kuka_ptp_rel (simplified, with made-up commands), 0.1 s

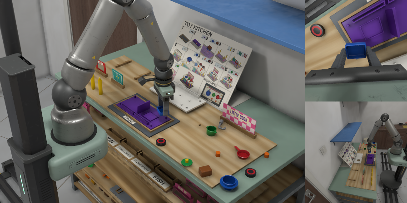R joints 11 27 6 128 -7 25 22, 431 -37 89, 0 0 -100, 37 93 0, 49. Torso joints 550. Base. Camera -540 -1154 1094, 53 65 -55, 77 -64 0

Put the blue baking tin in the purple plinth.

PTP_REL {A1 -0.52, A2 0.29, A3 2.17, A4 0.83, A5 -2.96, A6 -0.84, A7 -0.49}
GRIP(39.1)
